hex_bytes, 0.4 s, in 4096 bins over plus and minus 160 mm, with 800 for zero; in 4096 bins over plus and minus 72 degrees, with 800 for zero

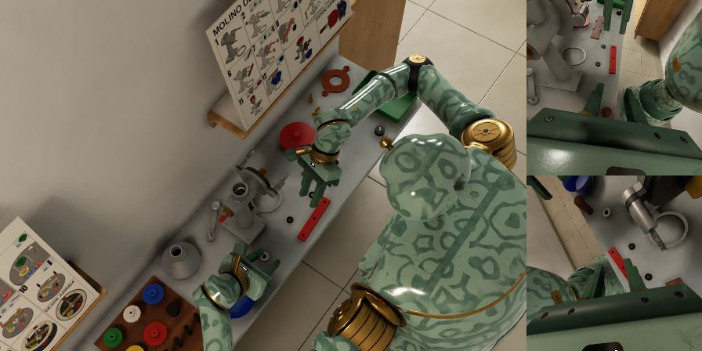R 22 1394 683, -27 86 -43, -53 23 81, 36. L -82 1382 518, 50 61 62, 78 0 -63, 37. Base. Camera 2315, -6 88 47, 100 7 0

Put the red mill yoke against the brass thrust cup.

78A79492577D6C26C9AC9800800800800800800AAA800800800
